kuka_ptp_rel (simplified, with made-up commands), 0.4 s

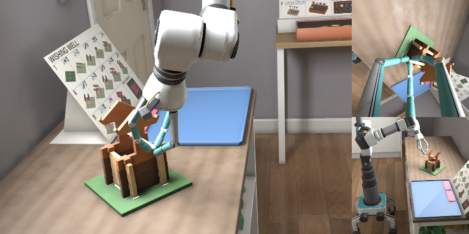R joints 115 0 -118 103 91 -81 145, 568 60 938, 32 -33 -89, 62 -64 46, 9, tips 0 -10 199, 10 5 199, -10 5 199. Torso joints 331. Base. Camera 315 948 1383, 20 -90 -38, -98 -18 -10

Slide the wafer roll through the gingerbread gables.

PTP_REL {A1 -0.06, A2 0.06, A3 -0.07, A4 0.00, A5 -0.10, A6 0.04, A7 -0.02}
GRIP(14.1)
SET_thumb({thumb_x 0.0, thumb_y -3.9, thumb_z 0.2})
SET_index({index_x 6.1, index_y 2.1, index_z 1.2})
SET_middle({middle_x -4.7, middle_y 2.0, middle_z 1.2})
